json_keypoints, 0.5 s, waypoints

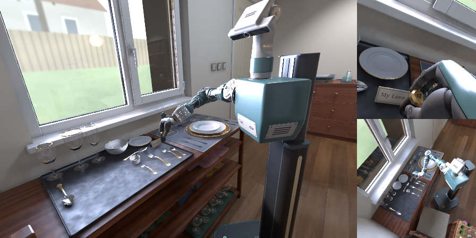R 429 -370 848, 33 -14 -93, 34 -90 26, 21, tips 15 28 124, 21 63 125, 4 64 126, -13 58 122, -28 59 110. Base. Camera 434 586 1245, -11 -95 -31, -99 13 -7
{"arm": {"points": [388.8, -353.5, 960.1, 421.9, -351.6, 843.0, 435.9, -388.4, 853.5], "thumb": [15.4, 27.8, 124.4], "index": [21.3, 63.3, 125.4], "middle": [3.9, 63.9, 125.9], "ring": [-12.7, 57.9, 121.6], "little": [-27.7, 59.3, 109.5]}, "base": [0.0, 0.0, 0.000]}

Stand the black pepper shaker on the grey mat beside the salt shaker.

{"arm": {"points": [389.1, -353.3, 984.5, 424.6, -358.1, 869.2, 433.5, -381.5, 875.9], "thumb": [15.9, 41.7, 120.1], "index": [20.3, 56.7, 123.2], "middle": [4.1, 58.1, 123.7], "ring": [-12.8, 58.4, 121.6], "little": [-27.6, 59.2, 109.6]}, "base": [-0.1, 0.1, 0.000]}
